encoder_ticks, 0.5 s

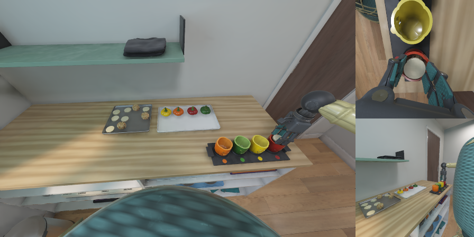R joints 95 80 87 120 -89 -92 -46, 588 -443 926, 0 -1 -100, 100 -6 1, 50. Torso joints 586. Base. Head 11 45. Camera 130 14 1436, 69 13 -71, 19 -98 0
3132,2953,3040,3418,1040,1005,1530,50,586,0,0,2048,2170,2565

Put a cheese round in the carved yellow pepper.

3135,2953,3041,3418,1043,1002,1530,64,586,0,0,2048,2170,2565
